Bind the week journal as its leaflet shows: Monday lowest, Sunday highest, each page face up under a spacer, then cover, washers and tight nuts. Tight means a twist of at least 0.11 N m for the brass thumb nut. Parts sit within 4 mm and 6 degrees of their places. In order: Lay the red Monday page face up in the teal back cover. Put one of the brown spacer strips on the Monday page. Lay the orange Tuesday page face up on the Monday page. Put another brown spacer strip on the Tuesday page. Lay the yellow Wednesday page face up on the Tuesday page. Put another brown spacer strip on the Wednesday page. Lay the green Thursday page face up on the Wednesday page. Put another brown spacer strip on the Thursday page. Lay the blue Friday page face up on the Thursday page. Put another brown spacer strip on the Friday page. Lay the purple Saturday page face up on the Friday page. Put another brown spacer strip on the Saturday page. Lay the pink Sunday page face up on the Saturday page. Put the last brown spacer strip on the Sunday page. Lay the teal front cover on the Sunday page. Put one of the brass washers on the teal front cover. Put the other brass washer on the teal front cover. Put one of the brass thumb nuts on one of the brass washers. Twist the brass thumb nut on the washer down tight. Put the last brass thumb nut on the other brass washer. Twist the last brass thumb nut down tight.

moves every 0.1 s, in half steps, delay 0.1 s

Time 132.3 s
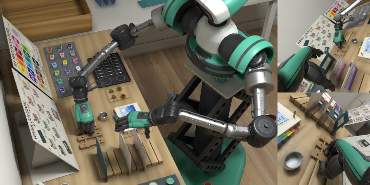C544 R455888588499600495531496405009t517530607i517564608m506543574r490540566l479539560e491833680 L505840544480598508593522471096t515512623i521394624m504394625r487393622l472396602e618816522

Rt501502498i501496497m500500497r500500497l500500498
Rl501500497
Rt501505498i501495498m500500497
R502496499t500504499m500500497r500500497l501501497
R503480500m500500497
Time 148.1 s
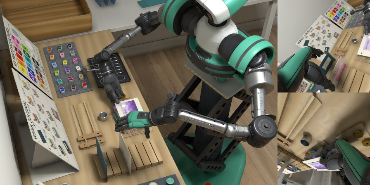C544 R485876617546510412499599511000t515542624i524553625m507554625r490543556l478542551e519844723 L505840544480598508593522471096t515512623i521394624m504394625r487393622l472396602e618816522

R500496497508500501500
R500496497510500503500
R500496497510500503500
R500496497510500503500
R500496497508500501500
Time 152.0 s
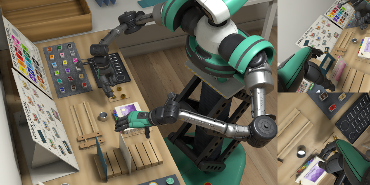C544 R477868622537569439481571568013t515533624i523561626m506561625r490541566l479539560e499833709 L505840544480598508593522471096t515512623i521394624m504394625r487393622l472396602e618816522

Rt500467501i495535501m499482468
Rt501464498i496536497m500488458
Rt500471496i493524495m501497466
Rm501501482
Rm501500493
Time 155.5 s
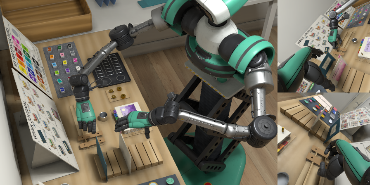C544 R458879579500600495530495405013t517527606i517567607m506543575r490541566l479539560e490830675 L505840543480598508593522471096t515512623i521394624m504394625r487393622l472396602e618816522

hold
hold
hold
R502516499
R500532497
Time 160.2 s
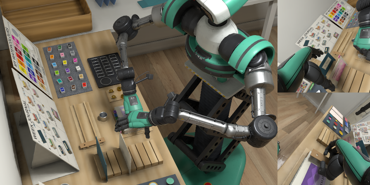C544 R507878590500600496532496405010t517529607i518564608m506545565r490542557l478541552e494833697 L505840544480598508593522471096t515512623i521394624m504394625r487393622l472396602e618816522

R500512500t501503498i500496498r500501500
R500510500
R500506500
hold
hold
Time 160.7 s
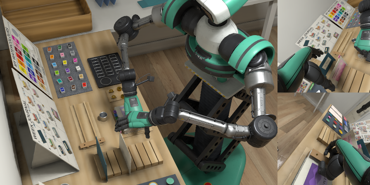C544 R507881589499600494529495405010t518529606i518564608m506545565r490543557l478541552e495834698 L505840544480598508593522471096t515512623i521394624m504394625r487393622l472396602e618816522

hold
hold
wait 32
R502500499500492500500
R502500499500486500500
R502502499500490500500
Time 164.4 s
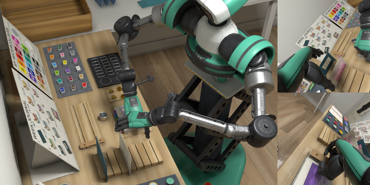C544 R507881589499600494531495405010t518529606i518564608m506545565r490543557l478541552e494834698 L505840544480598508593522471096t515512623i521394624m504394625r487393622l472396602e618816522

R500502500500496500500t499503499
R500500500500500500500
R500500500500504500500
R500500503500506500500
hold
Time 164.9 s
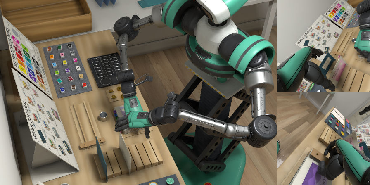C544 R508881589499600494535495406010t518529607i518564608m506545565r490543558l478541552e494834697 L505840544480598508593522471096t515512623i521394624m504394625r487393622l472396602e618816522

R500500500
R502502499500498500500
hold
R500500500500498500500
hold
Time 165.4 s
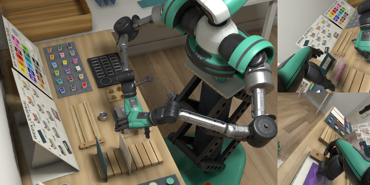C544 R508882589499600494534495406010t517529607i518564608m506545565r490543558l478541552e494834697 L505840544480598508593522471096t515512623i521394624m504394625r487393622l472396602e618816522

hold
hold
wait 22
R500504500499500498500
R497508500499502496500
R497512500501502494500
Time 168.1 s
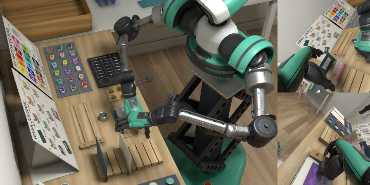C544 R507882589500600494534494406010t518529607i518564608m506545565r490543558l478541552e495834697 L505840544480598508593522471096t515512623i521394624m504394625r487393622l472396602e618816522

R499510498501500494500
R500506500
hold
hold
Rt499502499i500498499
Rt501500500i500499500
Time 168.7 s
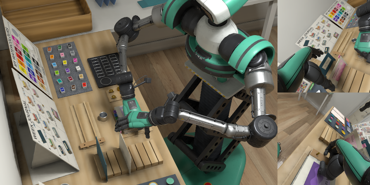C544 R507884589503600494534494406010t518529607i518564608m506545565r490543558l478541552e495835697 L505840544480598508593522471096t515512623i521394624m504394625r487393622l472396602e618816522

R500498500t500499500i500501500
R500494500t500498500i500502500
R500476500t500497500i500503500
R498456501t499496500i499505500m500499504r500500502l500499502
R495436511m500500506r500501504l500500503
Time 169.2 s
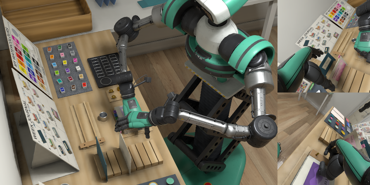C544 R507882589503600494533494406012t518527607i518566608m506545565r490543558l478541552e495835697 L505840544480598508593522471096t515512623i521394624m504394625r487393622l472396602e618816522

R492426520m500499507r500498506l500499504
R492438526m500500505r500499504l500499502
R492456526m500500504l500500502
R496476518r500500502l500500502
hold
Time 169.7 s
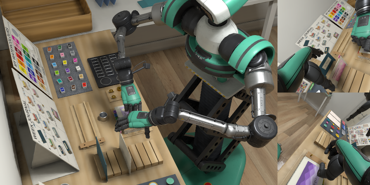C544 R506866594503600494533493406017t517524607i517570608m506544573r490541563l478540556e492828702 L505840544479598509593522471096t515512623i521394624m504394625r487393622l472396602e618816522

hold
Rr500499501l501500501
hold
Rt501498504i500504506m500500505
Rt501489513i501515515m499504522l500499501
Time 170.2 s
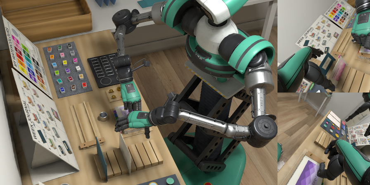C544 R505865595503600495534494406017t517524607i517570608m506544574r490540565l479540559e492827703 L505840544480598508593522471096t515512623i521394624m504394625r487393622l472396602e618816522

Rt501476517i504527516m498526543
Rt498470512i504527510m499551544
Rt500474504i506519502m499553528
Rt498486499m502538508r500500501l501500500
Ri503504499m502519500
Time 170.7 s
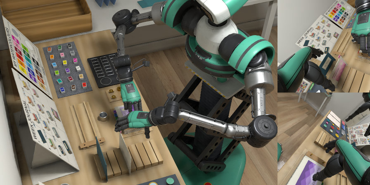C544 R505865595503600495534494406086t517494624i521602625m505588625r490540566l478539559e492827702 L505840544480598508593522471096t515512623i521394624m504394625r487393622l472396602e618816522

hold
Rt499499500
hold
hold
R493496497496508495500t500508501i500497501m500496500
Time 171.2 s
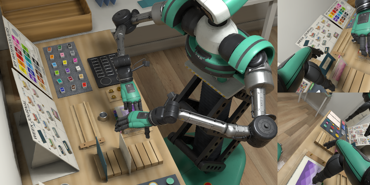C544 R505865595503600494534494406096t515488623i524606624m506606625r490540566l479539559e492827702 L505840544480598508593522471096t515512623i521394624m504394625r487393622l472396602e618816522

R487494492493516490500t500512501i500492501m500491500
R483492490491522487500t500512501i500489501m500487500
R479490488488526484500t500512500i500488500m500487500e503496515
R477488485487528482500t500513500i500489500m500487500e505496516
R477490485486530481500t500513500i500488500m500488500
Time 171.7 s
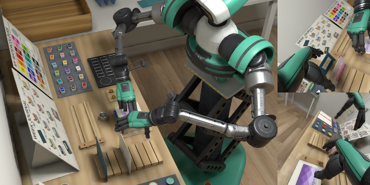C544 R502863592512598485515483403074t515503624i524592625m506592625r490540566l479539559e493827705 L505840544480598509593522471096t515512623i521394624m504394625r487393622l472396602e618816522

R477490485486530481500t500514500i500488500m500488500
R477490485486530481500t500513500i500488500m500488500
R477488485487532482500t500510500i500488500m500488500
R477488485487532482500t500509500i500488500m500488500
R478488484486530481500t500509500i500488500m500488500
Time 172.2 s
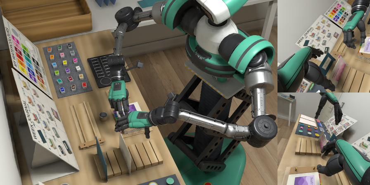C544 R496860587523592468483471406036t515522624i524574626m506573625r490540566l479539559e495828709 L505840544480598508593522471096t515512623i521394624m504394625r487393622l472396602e618816522

R478490484486530481500t500509500i500488500m500489500
R478490484486530481500t500505500i500494500m500495500
R478488486487530482500t500503500i500495500m500496500
R478490486487530482500t500499500i500499500m500499500
R479490485486532481500t500504499i499496499m500497499r500500498l500500499
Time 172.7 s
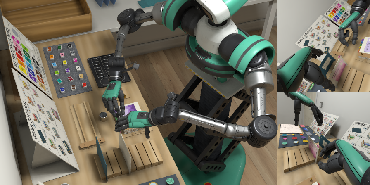C544 R490857582527582450453466419015t515531625i524561626m506561625r490540566l479539559e498832710 L505840544480598508593522471096t515512623i521394624m504394625r487393622l472396602e618816522

R479490485486532481500t500502500i500499500m500499500r500500499l500500501
R481492484486530481500t500503499i500498499l501500500
R484496485486528478500t500506498i500497499m500497499r500500498l500500498
R488502487485526476500t500501500i500501500m500501500r500500501l501500500
R493508487482522476500m500501500l500500501
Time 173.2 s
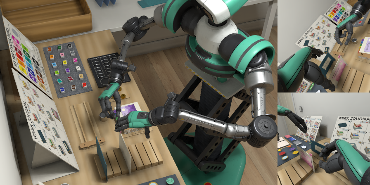C544 R485854577527569432427469440006t515536623i523557625m506558625r490540564l479539558e504842708 L505840544480598508593522471096t515512623i521394624m504394625r487393622l472396602e618816522

R502516489478518474500
R506522491477514472500
R507524490477512472500
R507522490477512472500
R510524490479512471500
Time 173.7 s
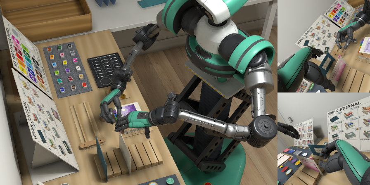C544 R485858574531546417412480456010t515534624i524560625m506560625r490540566l479539560e516853705 L505840544480598508593522471096t515512623i521394624m504394625r487393622l472396602e618816522

R510524490480512472500
R509522491480510475500
R507516493483508480500
R506512495489506485500
R503508498494504492500
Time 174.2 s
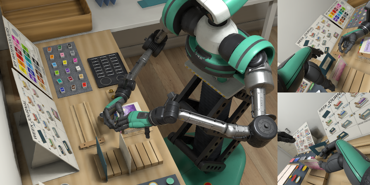C544 R487863571531524408406494467010t515534624i524560625m506560625r490540566l479539560e528861701 L505840544480598508593522471096t515512623i521394624m504394625r487393622l472396602e618816522

hold
R500498500500500500500
hold
R502500499
R506502488
